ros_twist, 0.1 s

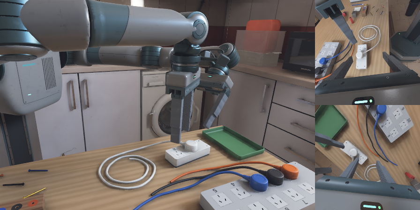R 709 -141 117, 0 0 -100, -14 -99 0, 68. L 720 -8 103, -34 -60 -73, -82 56 -8, 118. Camera 791 -654 374, -26 91 -34, 96 29 2

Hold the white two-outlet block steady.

right_twist: {linear: {x: 0.042, y: 0.122, z: -0.042}, angular: {x: 0.00, y: -0.01, z: -0.03}}
right_gripper: {position: 0.065}
left_twist: {linear: {x: 0.030, y: -0.064, z: -0.051}, angular: {x: -0.21, y: 0.31, z: 0.40}}
left_gripper: {position: 0.118}
